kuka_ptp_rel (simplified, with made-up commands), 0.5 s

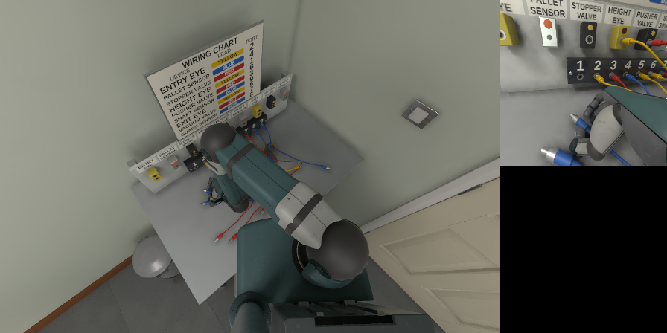R joints -44 82 112 -67 51, 379 359 4, -2 63 -78, 99 10 5, 13, tips 17 27 106, 17 67 108, 6 44 74. Torso joints 859. Camera 5 172 941, 47 -1 -88, -2 -100 0

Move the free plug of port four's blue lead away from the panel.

PTP_REL {A1 0.40, A2 1.35, A3 -2.02, A4 0.72, A5 -0.23}
GRIP(12.7)
